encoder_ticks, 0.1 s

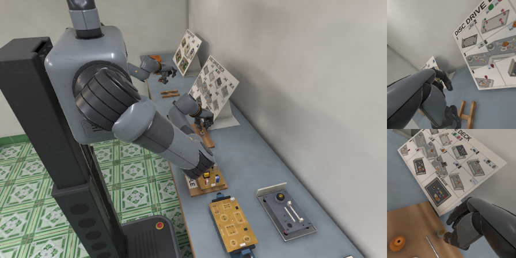R joints 40 8 -82 89 0 -70 74, 436 194 69, 6 3 -100, 91 41 7, 16, tips 17 30 124, 25 63 125, 6 63 125, -13 40 67. L joints -55 68 12 112 -12 -36 97, 360 619 150, 20 28 -94, -74 -59 -33, 20, tips 17 -21 108, 26 -71 109, 6 -44 74, -13 -40 66. Torso joints 769. Base. Camera 132 -642 714, 23 77 -60, 96 -29 0
2505,2135,1113,3064,2051,1255,2893,16,17,30,124,25,63,125,6,63,125,-13,40,67,1419,2822,2186,3318,1912,1634,3148,20,17,-21,108,26,-71,109,6,-44,74,-13,-40,66,769,0,0,2048

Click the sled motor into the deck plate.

2494,2114,1099,3013,2033,1287,2909,16,16,31,124,25,63,125,6,63,124,-13,40,67,1418,2822,2186,3318,1912,1634,3148,20,17,-22,108,26,-72,109,6,-44,75,-13,-41,66,769,0,0,2048
